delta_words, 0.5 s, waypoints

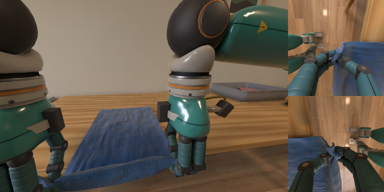R 69 190 157, 1 100 1, 15 1 -99, 1, tips 0 -13 145, 12 5 146, -12 5 147. L -158 189 118, -1 100 0, -15 0 99, 0, tips 0 9 146, 12 -7 148, -12 -7 148. Base. Head -9 17. Camera 261, 0 30 95, 100 0 0

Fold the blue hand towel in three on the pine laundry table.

R left 10 up 40 away 50 tipaway 1 close 1t500509496i500493497m500491496 L left 10 up 30 away 50 tipaway 0t500488495i500510495m500511495 B501500500 E504505
